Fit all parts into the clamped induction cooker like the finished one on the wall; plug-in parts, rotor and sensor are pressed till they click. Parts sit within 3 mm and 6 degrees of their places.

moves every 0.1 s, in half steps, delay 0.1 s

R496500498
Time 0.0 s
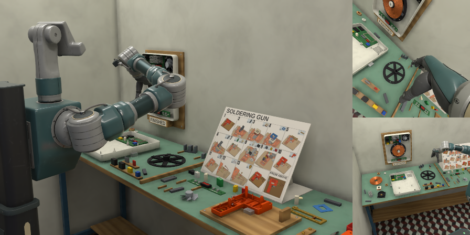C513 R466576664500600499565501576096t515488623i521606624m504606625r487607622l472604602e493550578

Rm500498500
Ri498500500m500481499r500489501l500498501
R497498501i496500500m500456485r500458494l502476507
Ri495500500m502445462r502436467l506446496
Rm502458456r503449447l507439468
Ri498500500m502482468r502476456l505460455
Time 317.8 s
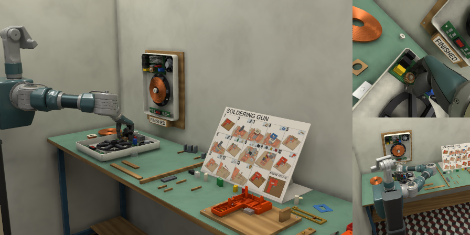C513 R428642759499600499570501571024t514520624i515574625m507544574r490540565l479539559e422576661

hold
Rl500500501
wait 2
R496478500
R496456500
R497436501
R498432499
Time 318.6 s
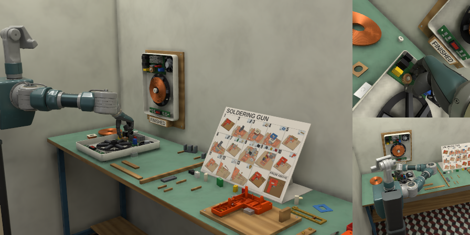C513 R428635759500600499570501571024t514520624i515574625m507544574r490540566l479539560e422573660

R497442501
R496462500
R497482501
hold
R498498499
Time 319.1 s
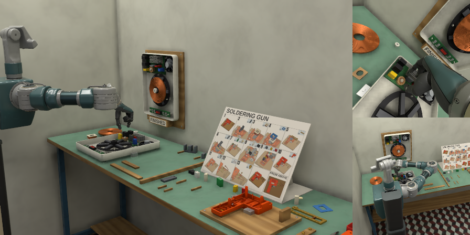C513 R428626759499600499570501571024t514520624i515574625m507544574r490540566l479539560e422569659

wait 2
R497500501t500496501i500505501m499499505
Rt500487502i502515502m498505523
Rt501476501i505524501m498525543
Rt501474498i504522498m501550545
Rt501481497i503515497m502557528
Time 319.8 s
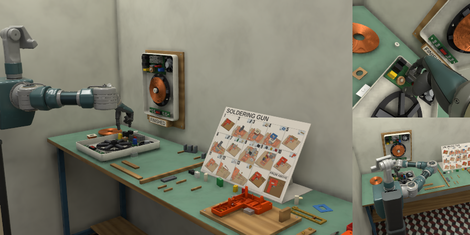C513 R428626759499600499570501571058t515502626i519595627m506555608r490540566l479539560e422569659

Ri504508498m501537508
Rt500496499m500519499
Rm500507499
R496498505t500502501i501497501m500497500
R489500524501508498500t500508501i500492500m500489500
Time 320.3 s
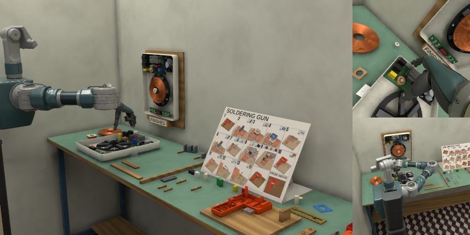C513 R428626759499600499570501571096t515488623i523604625m506606625r490540566l479539560e422569660

R483500547501516498500t500512501i500489500m500488500
R475502576500526500500t500513501i500490499m500488500
R468500595500532500500i500490499m500494500
R463502606500536500500i500494500m500495500
R465500607501536498500t500503498i500496500m500496500
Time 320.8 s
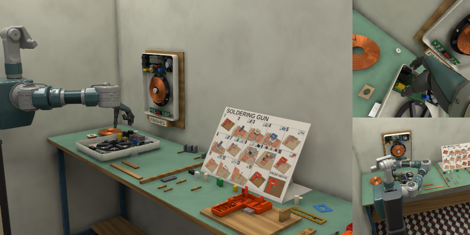C513 R422626776499600499583501556070t515504626i523588625m506590625r490540566l479539560e422570686

R466500605501536498500t500497499i500497500m500498500
R464502604503536499500t500503500i500495500m500495499r500500499l500500499
R464506604503536499500t500503500i500500501m500499500r499500500l501500500
R466514601501534498500t500505500i500499500m500498500r499500500
R473534580500528500500t500510500i500497500m500496500r500501498l500500498
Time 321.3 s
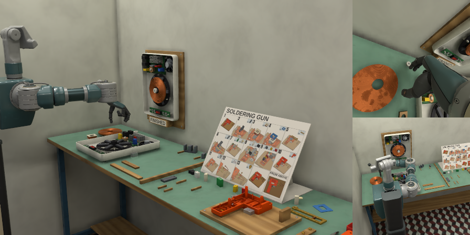C513 R414628804500600500597500526064t515506625i523584626m506585625r490540566l479539559e410572720

R481554553500518500500t500501500i500501500m500500501r501500500l500500501
R492554523501508498500m500501500l500500501
R497540507m500503500
R499520497
hold
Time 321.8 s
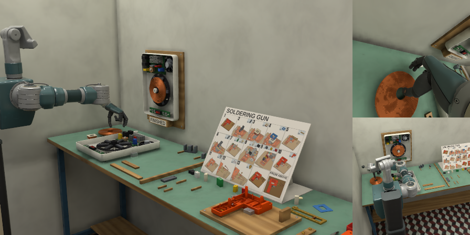C513 R410639814500600499599500515062t515508625i523585626m506585625r491540566l479539560e403578729

R498498499
hold
hold
R497516497500504500500
R497532492500506500500
R497534492
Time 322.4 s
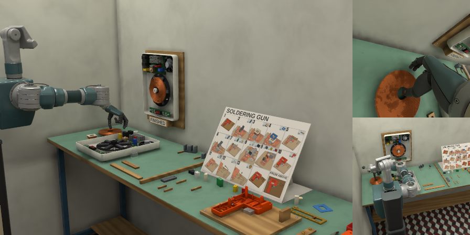C513 R410642813500600500599500513063t515508625i523585626m506586625r491540566l479539560e403580729

R498522495
R498510499
hold
hold
hold
Rt500505500i500496500m500495500
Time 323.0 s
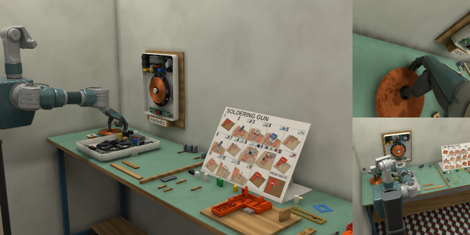C513 R410645812500600500599500512063t515508625i523585626m506586625r491540566l479539560e402581729

R498500499
Ri500496500m500495500
Rt500504500i500495500m500495500
Rt500504500i500495500m500495500
Ri500495500m500495500
Ri500498500m500499500l500500499
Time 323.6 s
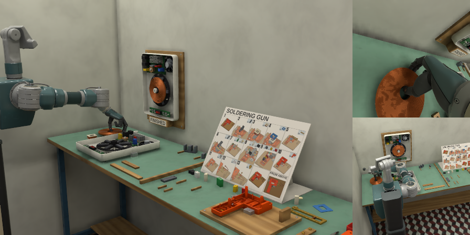C513 R411646812500600500599500512049t515514625i523578626m506578625r491540566l479539560e402581729

Rt500512498i500495499m500495499r499500498l500500498
Rt501521496i499491498m500492497r500500497l501500497
Rt501523495i499489498m500490497
Rt502524495i499487498m500488497r500500497l501501497
Rr500500497
Rl500500498
Rr500500497l500500498
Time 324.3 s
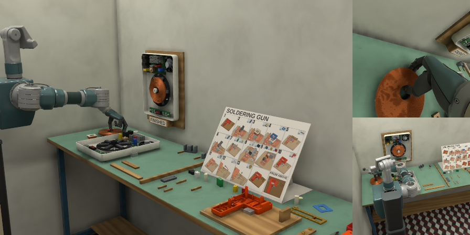C513 R410646812500600500599500512046t515516624i524578625m507577625r491540561l479540555e402582729

hold
Rr500501497l500501498
R498490499
R498474499
R498448495r499501499l500501498
R499418488500502500500
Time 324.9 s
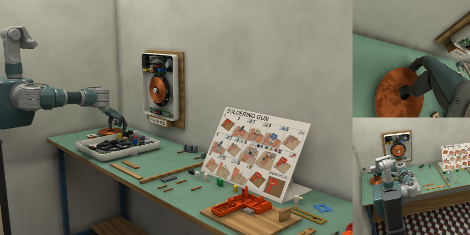C513 R410643812500600500599500512046t516516624i524578625m507577625r491541557l479541553e403579728

R503412464501504498500
R510432430500508496500r500501499
R516462400501510494500
R519484390499512493500
R519496388499512493500
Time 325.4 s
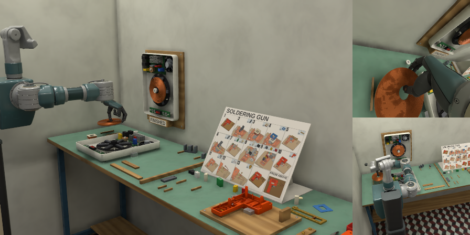C513 R413627796505600501600495506046t516516624i524578625m507577625r490542556l478542551e413570714

R519498388499512493500
R518498387499514493500e529480416
R518500387498514495500e524476417
R517498389498512495500e518468416
R517496389499512493500e513466416
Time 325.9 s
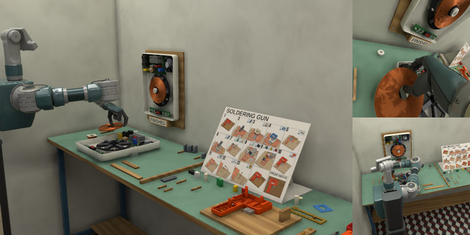C513 R420627767511599499599489495046t516516624i524577625m507577625r490542556l478542551e421565691

R515502388499512493500e510482410
R517498389499514493500e505478410
R518500392498512495500e498476411
R516496402498512495500e496484417
R512500420498510495500e494500430
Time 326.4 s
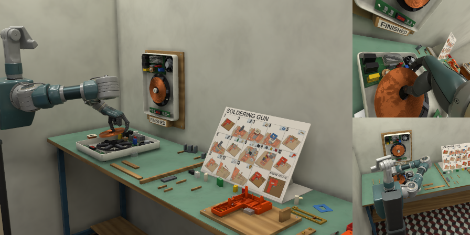C513 R425627738518598498597482484046t516516624i524577625m507577625r490542556l478542551e422560668

R507502446e494504449
R502504472499502497500e496504470
R500500491
R498498499500502500500
R497496501499502502500
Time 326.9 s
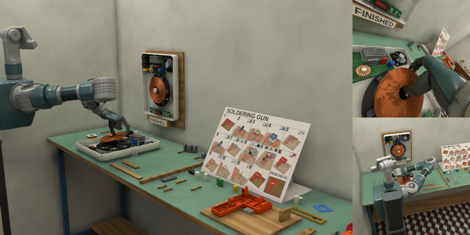C513 R427628728521598497596479481046t516516624i524577625m507577625r490542556l478542551e421561662

hold
hold
hold
hold
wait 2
R499506497500502504500
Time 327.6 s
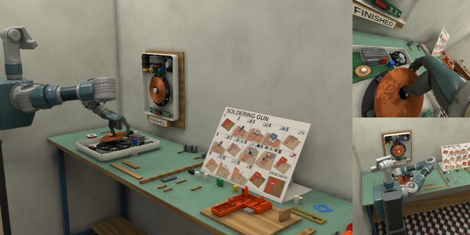C513 R427628728520598496596479480046t516516624i524577625m507577625r490542556l478542551e421560662

R502514495499504508500
R502516495
R499512497
R498508499
R500504500
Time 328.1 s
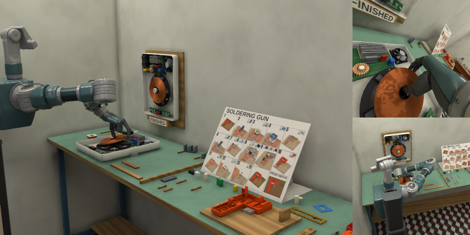C513 R428632727517598495596482479046t516516624i524577625m507577625r490542556l478542551e421562661

hold
hold
Rt501523496i499489499r500501500
R497502501t500511499i500495500m500495499
Rt500499500i500500499m500500501r500499500
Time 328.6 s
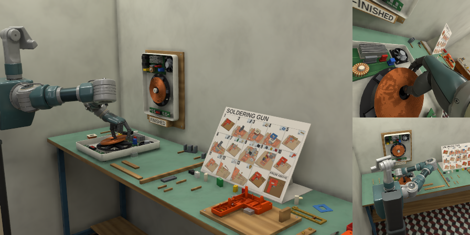C513 R428632727517598495596482479047t516515625i524578626m507577625r490543556l478542551e421562661

Ri500501500m500501500r500499500
Rt500498500i500502500m500502500
Rt500498500i500502500m500502499
Rt500496500i500503500m500504500
Rt500492500i500505500m500505500r500499502l500499501
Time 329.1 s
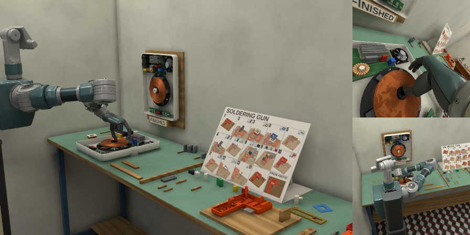C513 R428632727517598495596483479051t515514624i524581625m507580625r490542556l478542551e421562661

Rt500492500r500499506l500498505
Rt500492500l500499504
Rt500498500l500499503
Rt500501500r500500502l501498503
Rt500502500r500500502l501499503
R497496501t500502500
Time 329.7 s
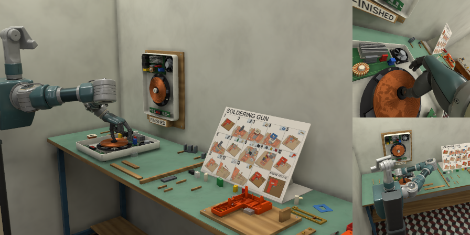C513 R428633727517598495596483479062t515507624i524585625m507584625r490540563l479538557e422562661

Rr500500502l500500502
Rr500500502
Rm499501500l500500501
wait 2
R500482511t500504500i500496500m500497500
R502468525502502501500t500509500i500491500m500491500
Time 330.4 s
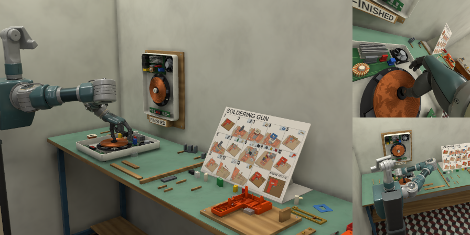C513 R428632727517598495596483479061t515509624i524584625m506585625r490541566l479539559e421562662

R506470560503504503500t500502500i500499500m500499500
R508484589502506505500t500509499i499496499m500496499r500500499l500501499
R511492608501506507500t500503500i500496500m500497500r500500501l500500501
R512496611502506505500t500504500i500495500
R511498608504506506500t499503501i500496501m500496501
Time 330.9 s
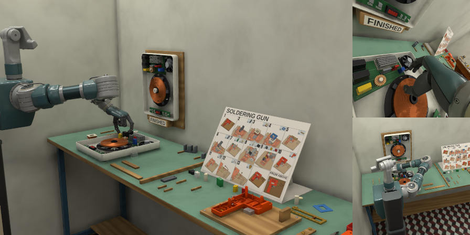C513 R431627747512599496596487474044t516518624i524576625m506577625r490541566l478539559e422560682

R512498606504506506500t500504500i500498500m500498500r499500500l501500500
R512496606504506506500t501513498i499494499m500494499r500500497l501501498
R512498606504506506500t500503499i500497499m500498499r500500499l500500499
R511498608504506506500t499498500i500501500m500499500
R513500609504506506500r500500501l500500501
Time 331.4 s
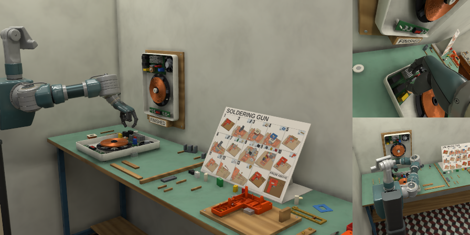C513 R434627775506600497595494468030t516526623i523571625m506572625r490541565l479539559e416563707

R513502607504506506500i500502501r500500501
R511508602505506504500
R509526583503506503500t500499500
R506542560
R504546530502502501500
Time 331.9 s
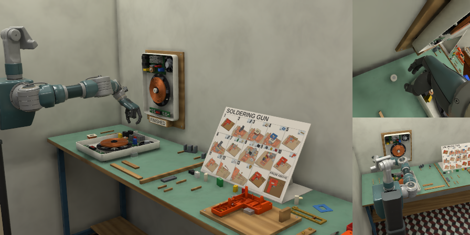C513 R436631801500600499593500463037t515521624i523573626m506573625r490540566l479539560e402570730

R502536510
R501520498
hold
hold
hold
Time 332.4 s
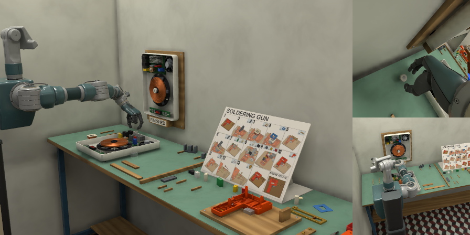C513 R437638803499600500593500463037t515521624i523573626m506573625r490540566l479539560e401573731

hold
R502516505501498498500
R504534511501496498500
R500540509500496500500e485536513
R499532502e490534507
R498524499e492528507
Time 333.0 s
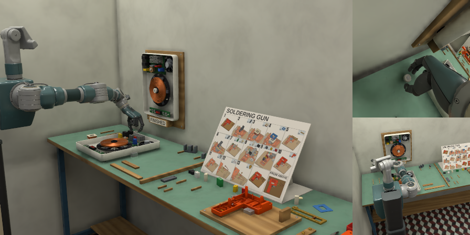C513 R438644805500600500594500465037t515521624i523573626m506573625r490540566l479539560e399579733

R498518499e492522507
R496510500e494516508
hold
hold
hold
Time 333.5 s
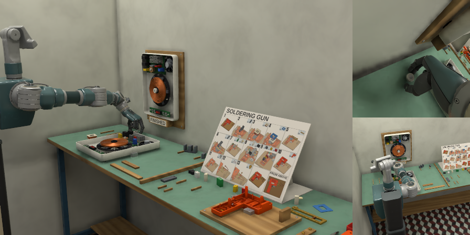C513 R438646805500600500594500465037t515521624i523573626m506573625r490540566l479539560e399581733

R496496500
R496486500i501500499
hold
R496490498i501500500
hold
Ri500500501
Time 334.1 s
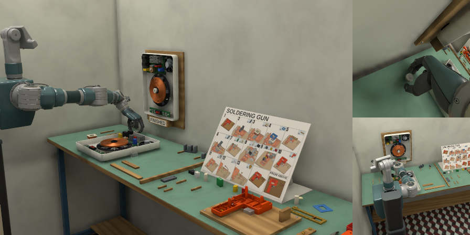C513 R438645805500600500594500465038t515521624i524573625m506573625r490540566l479539560e399580733

Ri499500500
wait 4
Rt500504500i500495500m500496500e497512503
hold
R499500497t500504500i500495500m500496500
Rt500504500i500495500m500496500
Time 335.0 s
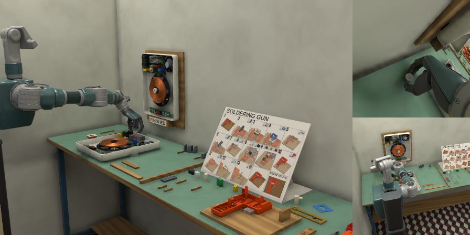C513 R438645805500600500594500465030t515524624i523569625m506569625r490540566l479539560e399581732

Ri500495500m500496500
Rt500503500i500495500m500496500
Rt500504500i500495500m500496500
Ri500495500m500496500
Rt500499500i500500499m500496500
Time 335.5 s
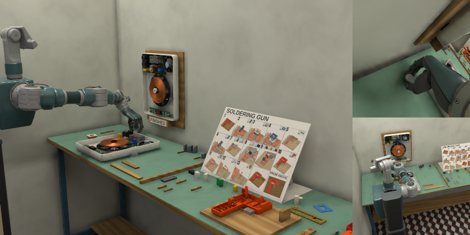C513 R438645805500600500594500465021t515527624i524563626m506564625r490540566l479539560e399581732

Rt500501500i500498500m501500500
Rt501507498i499496499m500499499r500500499l500500499
Rt501514497i499493499m500497499r500500497l500500497
Rt501512497i499494498m500496498l501500497
Ri499493498m500495498r500500497
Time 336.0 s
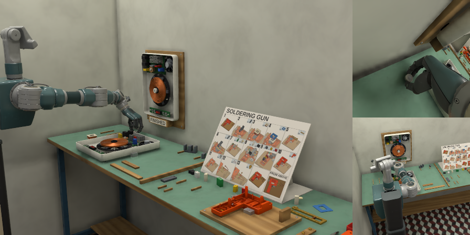C513 R438645805500600500594500465019t514528624i524562626m506563625r490540564l478539558e399581732

Rr500500497l501501498
Rl501501498e496512505
Rt502511497r500500497l500500498
Rr500500497l500500498
hold
